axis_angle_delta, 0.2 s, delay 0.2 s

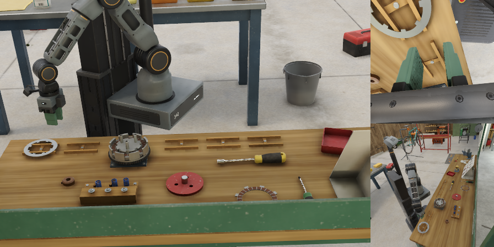R -145 -361 905, 0 0 -100, -25 97 -1, 31. Base. Camera 1025 -1490 1740, -43 76 -49, 88 47 -4

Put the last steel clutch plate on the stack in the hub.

position: -4.3 -1.3 -4.9; rotation: -0.06 0.10 -0.99 4.5
base: 0.0 0.0 0.0
